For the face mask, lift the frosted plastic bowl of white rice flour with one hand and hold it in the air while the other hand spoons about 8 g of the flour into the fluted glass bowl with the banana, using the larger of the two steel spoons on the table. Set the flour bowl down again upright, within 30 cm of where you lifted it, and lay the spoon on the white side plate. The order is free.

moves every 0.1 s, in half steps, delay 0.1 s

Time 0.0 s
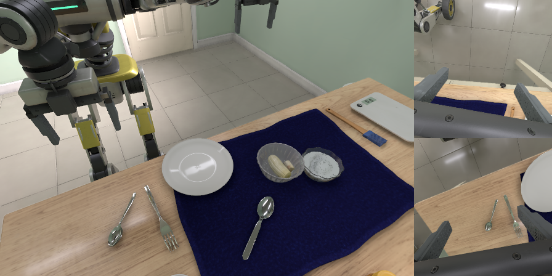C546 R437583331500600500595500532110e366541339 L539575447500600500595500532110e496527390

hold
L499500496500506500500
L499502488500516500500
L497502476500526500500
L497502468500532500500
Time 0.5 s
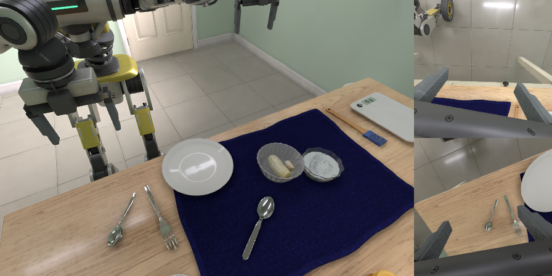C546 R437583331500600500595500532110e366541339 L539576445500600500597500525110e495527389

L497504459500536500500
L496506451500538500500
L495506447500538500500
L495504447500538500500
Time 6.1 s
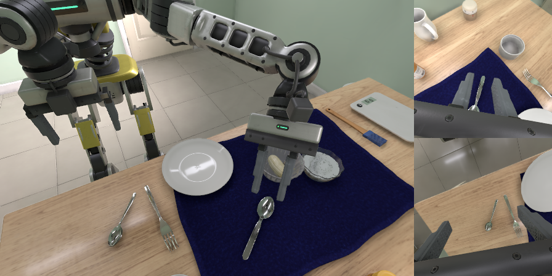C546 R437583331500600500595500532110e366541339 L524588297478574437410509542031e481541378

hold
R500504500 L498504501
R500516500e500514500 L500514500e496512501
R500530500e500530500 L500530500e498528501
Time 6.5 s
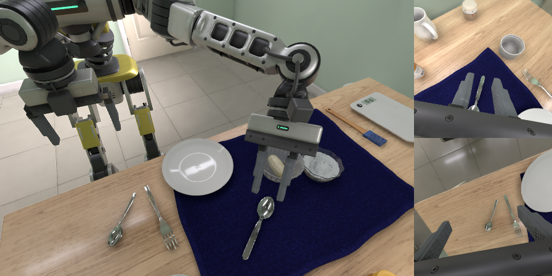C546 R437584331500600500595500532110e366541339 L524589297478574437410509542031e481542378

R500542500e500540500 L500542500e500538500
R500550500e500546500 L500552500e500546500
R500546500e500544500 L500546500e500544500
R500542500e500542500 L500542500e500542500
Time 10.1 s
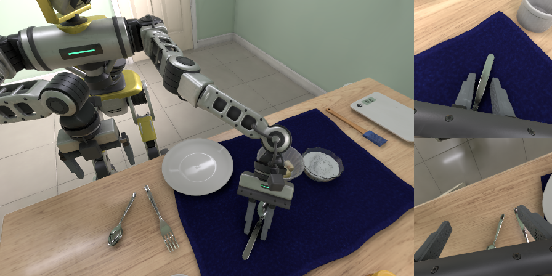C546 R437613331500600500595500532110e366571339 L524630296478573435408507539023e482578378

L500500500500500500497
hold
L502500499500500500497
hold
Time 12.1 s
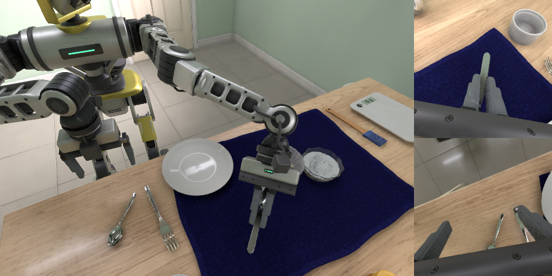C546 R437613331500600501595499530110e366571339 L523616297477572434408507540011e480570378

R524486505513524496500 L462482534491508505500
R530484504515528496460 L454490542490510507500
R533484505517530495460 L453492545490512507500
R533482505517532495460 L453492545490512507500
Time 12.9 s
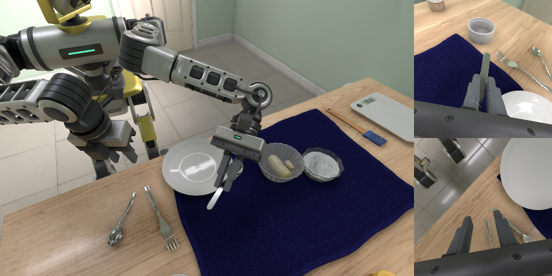C546 R451606333512597523599491486036e377570342 L505610316461557428414506551011e460560374

R535482505517530495500 L453494547490512507500e494450514
R535482505517532495500 L454494549490512509500e501452516
R534482503515532496500 L454492549490512509500e503458516
R536480502517530495500 L456492548490512507500e504462515
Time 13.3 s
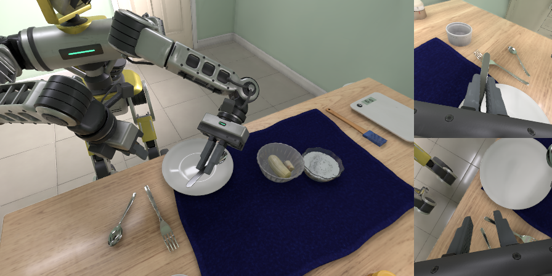C546 R458602334522592532592491461036e382569345 L494609326452549427419506558011e457550377

R535480500517530495500 L456492548488512508500e506466515
R534482501517532495500 L456494548488512508500e509468516
R532482501515530496500 L458494548490512507500e511470518
R530484502513526496500 L462494542492512507500e508478512
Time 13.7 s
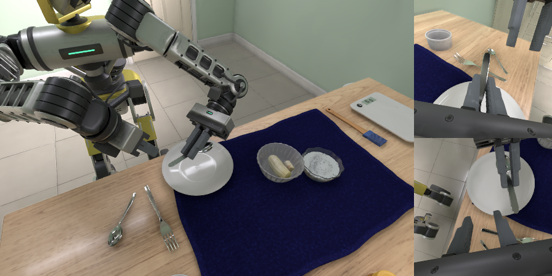C546 R465598334533587537580495440036e386568348 L484607337443539427423507564011e458542380

R523488502510520497500 L473496531493508504500e507486508
R515494500508512498500 L483498520497504503500e509488508
R506496500504506499500 L493498510499502502500
R502498499 L499500502500502500500
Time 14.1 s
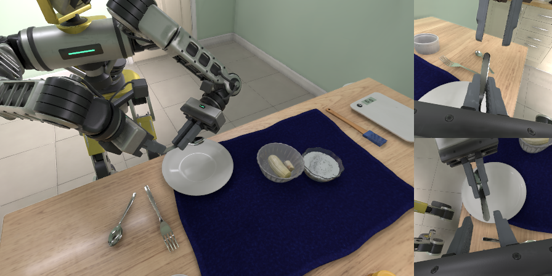C546 R470595334540583539571498430036e388568349 L479606343439534429426508567011e460538383

hold
L499500498
R500502500
R502506501
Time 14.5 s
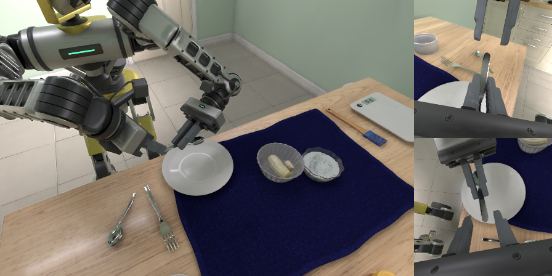C546 R470595334540583538571498430036e388568349 L479606343438534429427508568011e460538383

R506510505
R509518508
R512524511499498498500
R512528513
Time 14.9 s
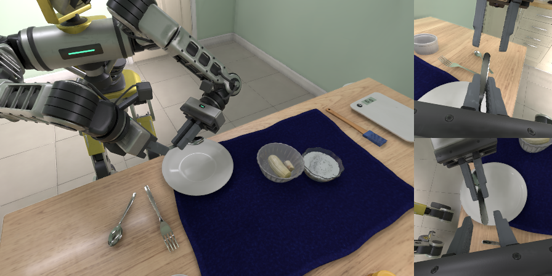C546 R471598336540583538571498430036e389569349 L479606343438534429427508568011e460538383

R512526511
R510518507
R506512507
R503506503
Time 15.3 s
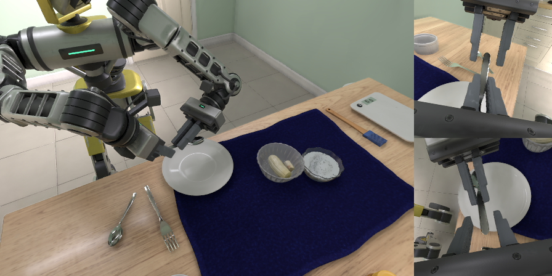C546 R474603338540583538572498430036e389573349 L479606343438534429427508568011e460538383

hold
R500500500
R500500500500500500464
hold
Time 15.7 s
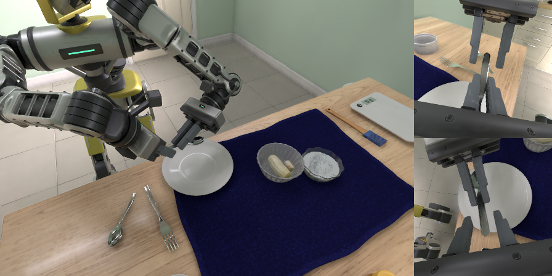C546 R474604338540583538572498430034e389573349 L479606343438534429427508568011e460538383

hold
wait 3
L500500500500500500521
hold
hold
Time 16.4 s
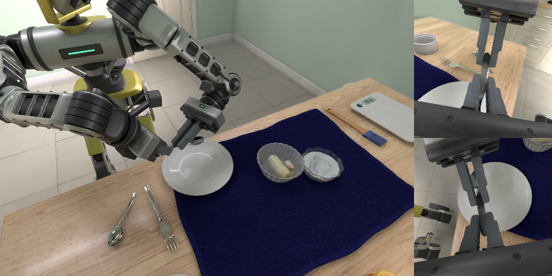C546 R474604338540583538572498430012e389573349 L479606343438534429427508568020e460538383

hold
L503498503
L509496510
L518492520
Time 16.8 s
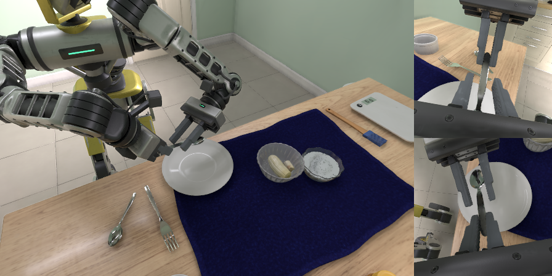C546 R474604338540583538572498430012e389573349 L479606343438534429427508568032e460538383

L527486530501498502500
L536486531503494503500
L541490526506490507500
L544494514509482510500
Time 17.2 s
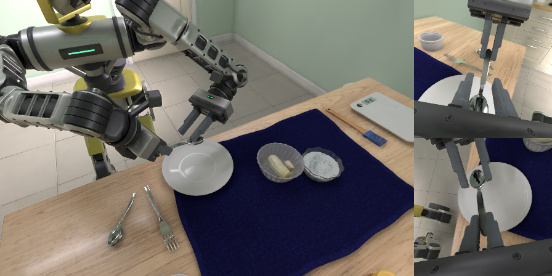C546 R474604338540583538572498430012e389573349 L487603350441534427424505565032e466537385

L545500506514476513500
L546504501517472514500
L548504499517470516500
L548504499517470516500
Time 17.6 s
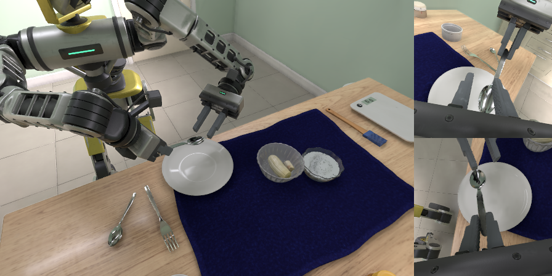C546 R474604338540583538572498430012e389573349 L497603351452537420413489547032e470536386

L548504499517470516500
L548504499517470514500
L548504501517470514500
L548506501517470516496
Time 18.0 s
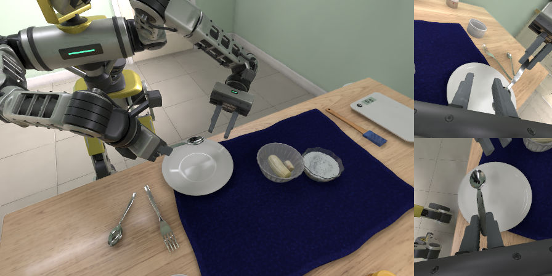C546 R474604338540583538572498430012e389573349 L507604351464542417407476527032e471535387

L548506501517470516500
L546506501517470514500
L546506501515470515500
L546506501515470516500
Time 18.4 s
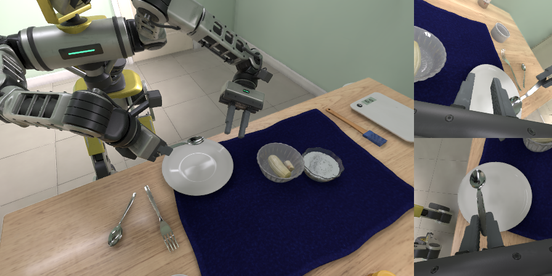C546 R474604338540583538572498430012e389573349 L517606351478550416407463502028e472535388

L547506503517470516500e506496505
L547506503517470514500
L547506503517470514500
L547508503517470516500
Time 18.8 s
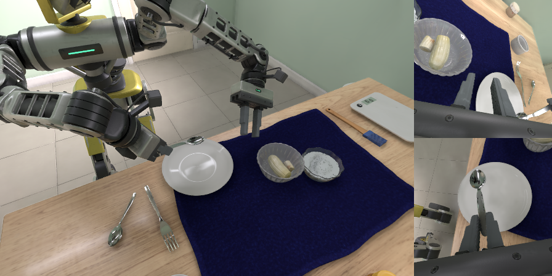C546 R474604338540583538572498430012e389573349 L529607351492559420416453473028e473535388

L547506503517470516500
L547506503517470516500
L545506506517472516500
L545506506517470514500
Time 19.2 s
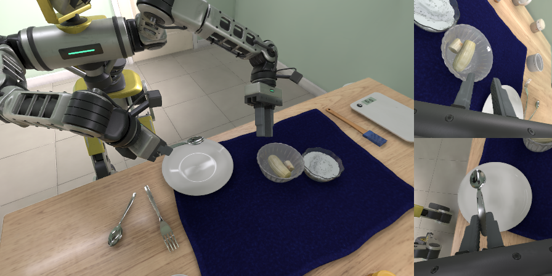C546 R474604338540583538572498430012e389573349 L539609352501569428431448450028e475537387

L545506504517470514500
L545506504517470516500
L545506506517470516500
L543506506517470514500
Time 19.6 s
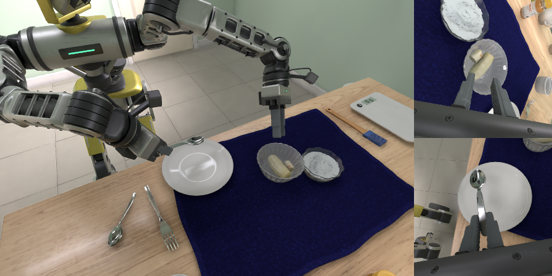C546 R474604338540583538572498430012e389573349 L548610353507577437448449431028e477539387

L543506506517470516500
L545506506517470516500
L543506506515470515500
L542506507515470515500
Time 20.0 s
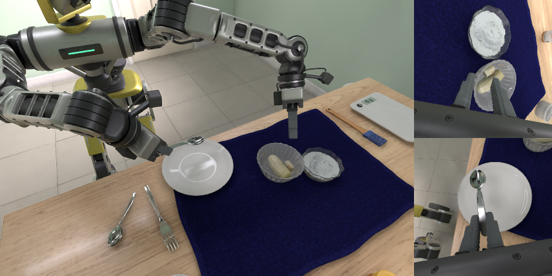C546 R474604338540583538572498430012e389573349 L559611355511586451474455415028e483546386

L542506507517470516500
L541506505517470516500
L539504505515472515500
L533504505512476511500
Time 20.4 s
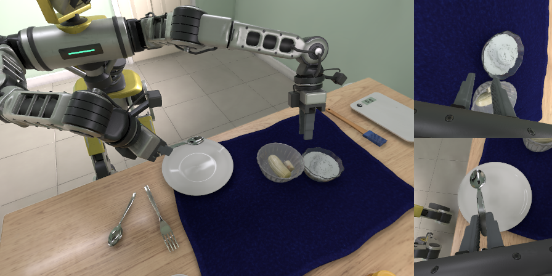C546 R474604338540583538572498430012e389573349 L567612356510592463496463407028e489551387

L522502504509484508500
L511500501503490503500
hold
L500500500500500500500
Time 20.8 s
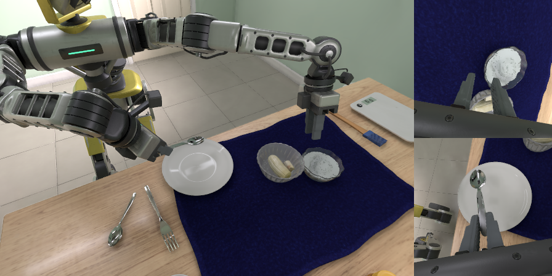C546 R474604338540583538572498430012e389573349 L571613356509595469508468405028e496556390

hold
hold
L501504498
L503510495
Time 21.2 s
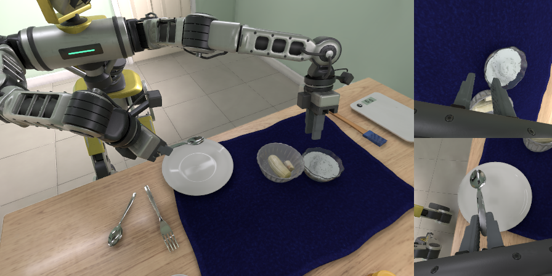C546 R474604338540583538572498430012e389573349 L571613356509595469508468405028e496556390

L505518490499500498500
L507524488
L509532487501500498500
L509534487501500496500
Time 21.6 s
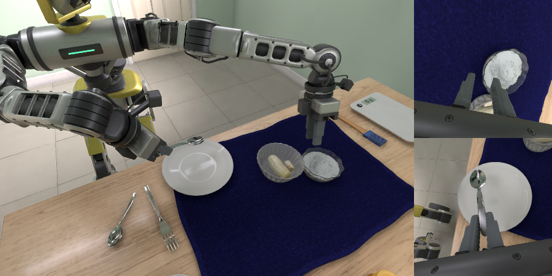C546 R474604338540583538572498430012e389573349 L572618354510595470507469405028e498560390

L508532485
L506526486499500496500
L506520492
L503512495
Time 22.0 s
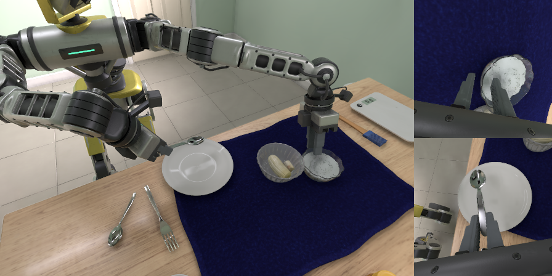C546 R474604338540583538572498430012e389573349 L574624351512594469507468405028e499564390

hold
L502502499
L500500500500500500497
L500500500
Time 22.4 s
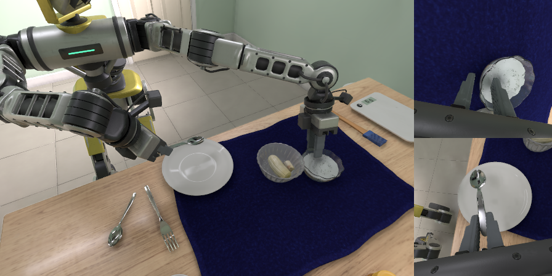C546 R474604338540583538572498430012e389573349 L574625351513594469506468405027e499565390

L500500500500500500497
hold
L500500500500500500497
hold
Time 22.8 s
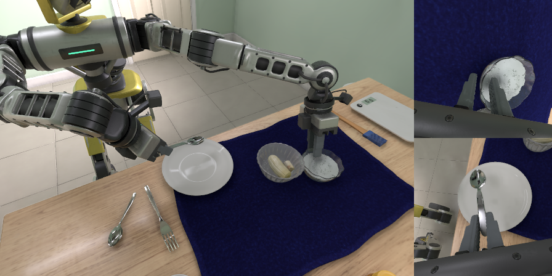C546 R474604338540583538572498430012e389573349 L574625351513594469507468405019e499565390

L500500500500500500497
hold
L500500500500500500497
hold
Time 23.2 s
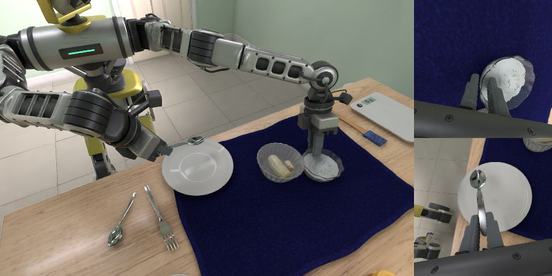C546 R474604338540583538572498430012e389573349 L574625351513594469507468405013e499565390

L500500500500500500497
hold
L500500500500500500497
hold
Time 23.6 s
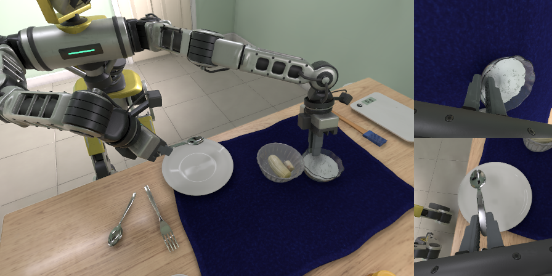C546 R474604338540583538572498430012e389573349 L574625351513594469507468405004e499565390

L500500500500500500497
hold
hold
L502492501500500500507
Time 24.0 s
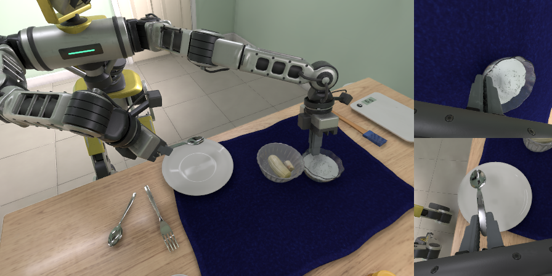C546 R474604338540583538572498430012e389573349 L574625351513594469507468405003e499565390

L504482501
L507466504
L508454506
L508448506
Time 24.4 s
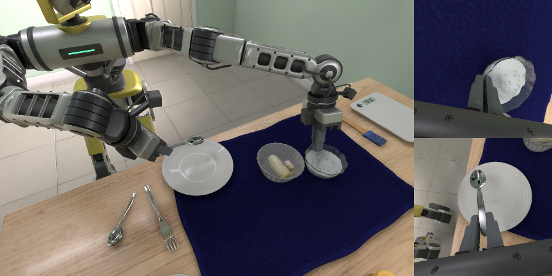C546 R474604338540583538572498430012e389573349 L576619352513594470507469405003e500563392

R498498501500502500500 L505446503499504498500
R495492497500508500500 L494456502501510498500
R491486496501516502500 L476468497501516498500
R486480496499524504500 L457480489500524494500
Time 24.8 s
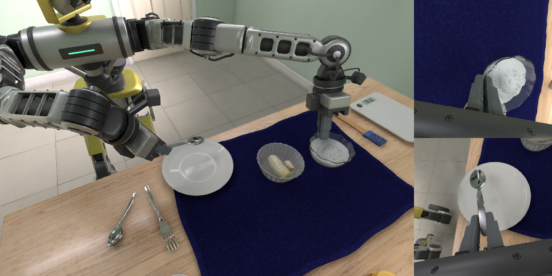C546 R473603338541583537569498427012e388573348 L575610352512594470501469405003e501559393

R482476495500528506500 L443488483502530493500
R482472495500530506500 L436494481502534493500
R484472496500532506500 L436498481502534493500
R487472498500532506500 L436496479502534493500
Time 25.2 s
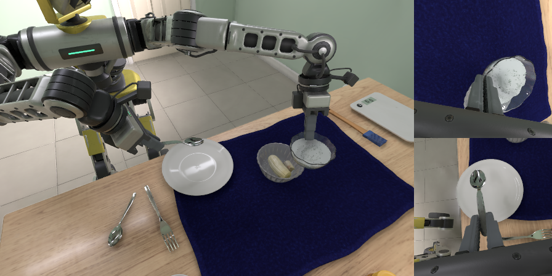C546 R470597337545585527551500414012e380571344 L563608349510594468478471407003e489553386

R487472498500532506500 L436494479504534493500
R489472499500532506500 L436496479504534493500e446478486
R491472498500532506500 L433496478502534493500
R493472498498532507500 L433494476502534493500
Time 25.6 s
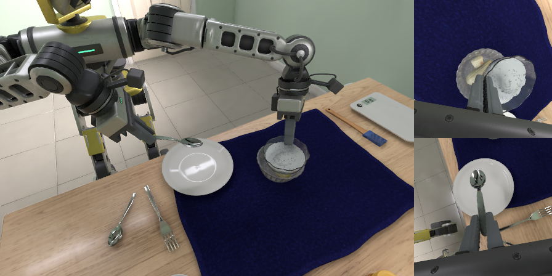C546 R467591336546588515529502404012e376566342 L548607344507595468453475415003e477549382

R494470500498532507500 L435494475502536493500
R496470499500532506500 L435494475502536493500
R498472499500532506500 L432494474502534493500
R500474500500532506500 L431496472502534493500
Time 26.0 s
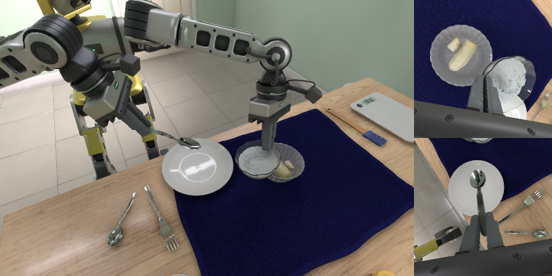C546 R466585336543590504504502400012e375560343 L534606339504595468430480431003e465546380

R502474499500532506500 L435494475502532493500
R510480497498528507500 L444494479502528493500
R519488494498520509500 L453496482501522496500
R531500493501512510500 L472500489501514498500
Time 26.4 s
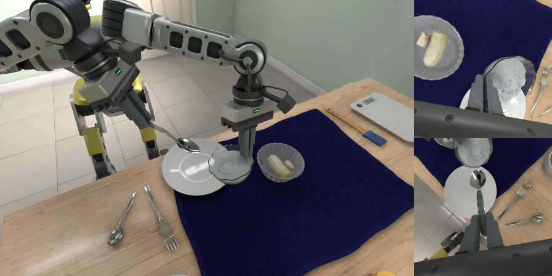C546 R468580335538592494482501402012e378554347 L520605333502595469415486449003e454545379

R537508491502506508500 L488498493
R531512493502502506500 L497498497501502502500
R521508494499500504500
hold
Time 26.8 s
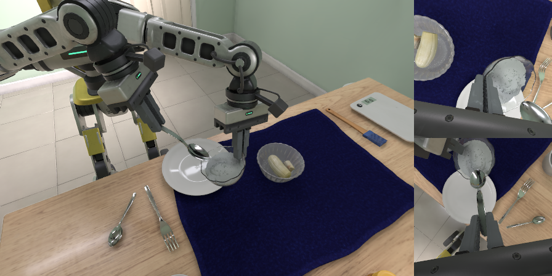C546 R474581334532595494478501402012e390552354 L517604332501595470413486453003e451545379

R502500499
R500500500
L500500500
hold
R502506499502500499500
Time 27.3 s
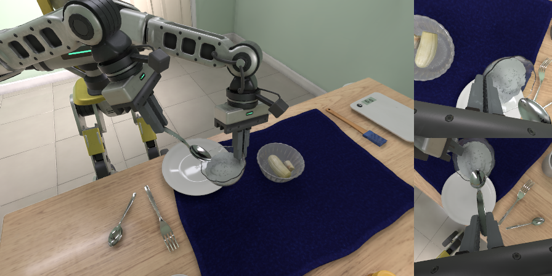C546 R475582334532595493478500402012e392552356 L518605332501595470413486452003e452545379

R506514498
R508518498502500499500
R510520497
R512524497501500496500
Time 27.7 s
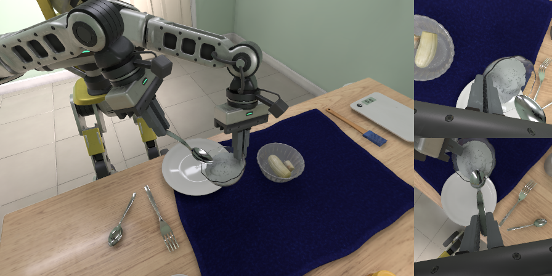C546 R476584333532595494478501402012e393554356 L517605332501595470413486452003e452545379

R512524497499500490500
R511524495497500488500
R512524497496500487500
R512526499497500482500
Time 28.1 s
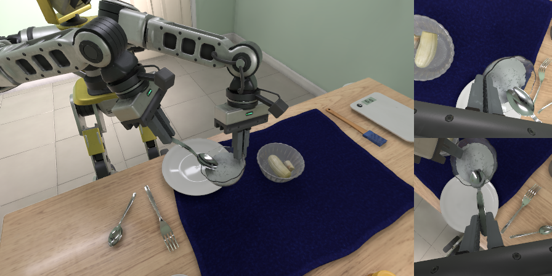C546 R479590332538592493478502402012e389559352 L517605332501595470413486452003e452545379

R510530497496500478500
R510534497494500473500
R510534497493500469500
R510532497494500466500
